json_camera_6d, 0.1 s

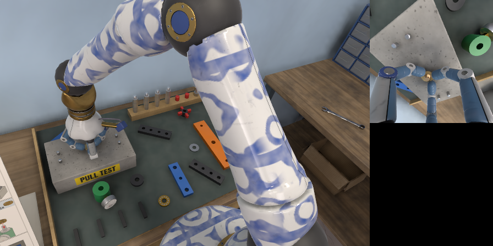R -262 74 706, -15 66 73, -52 58 -63, 19, tips 0 -22 132, 8 5 132, -18 12 132. Base. Camera 1453, 11 -68 -73
{"arm": {"position": [-0.262, 0.074, 0.706], "rotation": [0.840, 0.475, -0.264, -0.523, 0.576, -0.628], "gripper": 0.019, "thumb": [0.000, -0.022, 0.132], "index": [0.008, 0.005, 0.132], "middle": [-0.018, 0.012, 0.132]}, "base": [0.000, 0.000, 0.000]}

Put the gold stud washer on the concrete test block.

{"arm": {"position": [-0.262, 0.077, 0.710], "rotation": [0.839, 0.475, -0.264, -0.523, 0.576, -0.627], "gripper": 0.004, "thumb": [0.000, -0.018, 0.130], "index": [0.005, 0.004, 0.131], "middle": [-0.013, 0.007, 0.129]}, "base": [0.000, 0.000, 0.000]}
